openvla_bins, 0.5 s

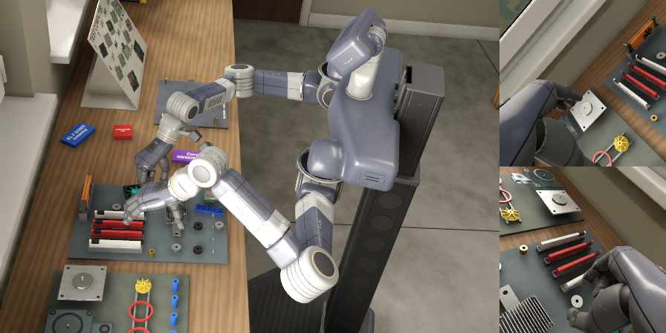R -261 59 1690, -1 87 50, -79 30 -54, 16, tips 15 25 124, 15 69 125, 6 43 74, -9 40 66, -21 39 60. L -213 120 1414, -11 74 66, 97 21 -8, 96, tips 15 12 123, 21 -106 124, 4 -106 125, -13 -107 122, -28 -104 102. Base. Camera 1293, 11 -74 -66

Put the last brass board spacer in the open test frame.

132 194 62 156 103 126 45 128 128 128 128 128 128 128 128 128 128 128 128 128 128 128 128 128 128 128 128 128 255 128 128 128 128 128 128 128 128 128 128 128 128 128 128 128 128 128 128
